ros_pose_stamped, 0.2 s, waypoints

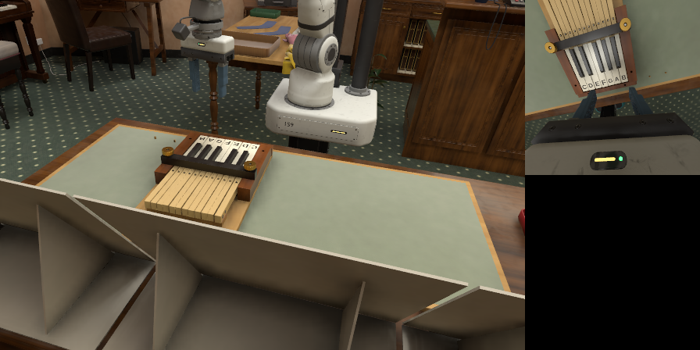R 442 -196 208, 0 0 -100, -16 -99 0, 60. Base. Camera 1230 125 529, -81 -19 -55, -25 97 4
pose: {position: {x: 0.4415, y: -0.1957, z: 0.2081}, orientation: {x: -0.997, y: 0.079, z: 0.001, w: 0.001}}
gripper: {position: 0.0597}
base: {forward: 0.0000, left: 0.0000, turn_left: 0.000}

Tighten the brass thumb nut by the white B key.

finished: true
